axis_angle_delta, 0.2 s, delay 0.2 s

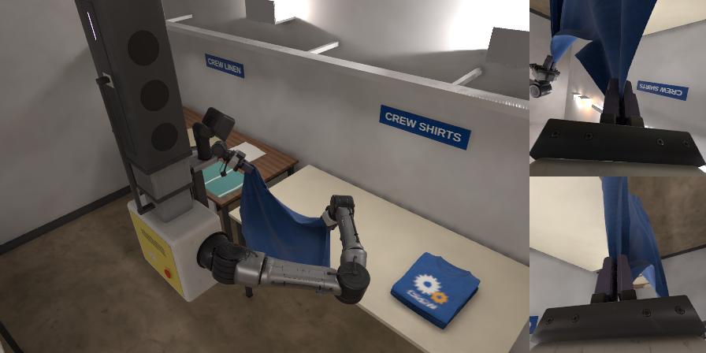R 542 -232 475, 15 40 -91, -94 34 0, 5. L 547 255 540, 47 -67 -57, 82 57 0, 4. Base. Camera -422 -966 1529, 54 63 -55, 73 -68 -7

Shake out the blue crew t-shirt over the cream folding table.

right position: 0.0 -0.2 -0.8; rotation: 0.25 -0.28 0.93 0.1; gripper: 0.0
left position: 0.0 0.2 0.0; gripper: 0.6
base: 0.0 0.0 0.0
